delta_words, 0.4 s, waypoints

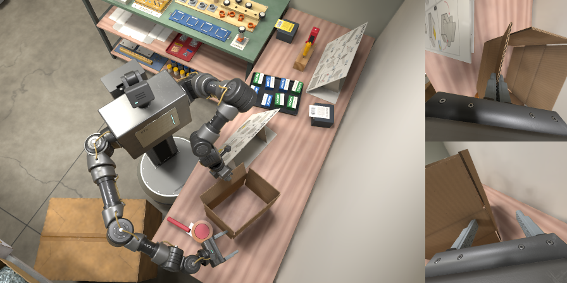R 49 1363 81, 81 38 44, 48 0 -88, 84. L 42 1285 357, 38 91 -18, 58 -38 -72, 3. Base. Camera 2342, -2 92 38, 100 2 0

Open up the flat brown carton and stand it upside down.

R left 7 down 23 near 6 tipaway 0 L down 22 tipaway 0 open 13 B500500500
